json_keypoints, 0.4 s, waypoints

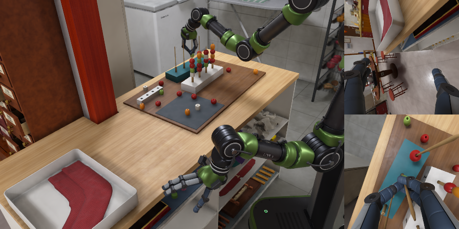R 515 -710 133, -7 -15 -99, -97 23 3, 0, tips 0 -4 144, 12 0 144, -12 2 146. L 593 352 103, 78 20 -60, -58 -15 -80, 126, tips 0 75 145, 12 -74 147, -12 -74 147. Base. Camera 581 1011 861, 3 -83 -56, -100 0 -6
{"right": {"points": [523.4, -691.9, 251.1, 524.6, -712.5, 132.5, 505.1, -707.9, 133.2], "thumb": [0.0, -3.7, 143.9], "index": [11.5, -0.4, 144.4], "middle": [-11.5, 2.1, 145.6]}, "left": {"points": [499.4, 328.5, 174.6, 550.5, 341.2, 44.3, 634.9, 363.0, 161.5], "thumb": [0.0, 75.2, 145.4], "index": [11.5, -74.1, 146.5], "middle": [-11.5, -74.1, 146.5]}, "base": [0.0, 0.0, 0.000]}

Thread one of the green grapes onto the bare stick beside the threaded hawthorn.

{"right": {"points": [523.0, -691.2, 236.0, 524.4, -711.9, 117.3, 504.6, -707.3, 118.0], "thumb": [0.0, -0.2, 141.7], "index": [11.5, -0.7, 144.1], "middle": [-11.5, -2.1, 143.8]}, "left": {"points": [499.6, 328.9, 175.3, 550.1, 341.2, 44.7, 635.3, 362.6, 161.5]}, "base": [0.4, 0.3, 0.000]}
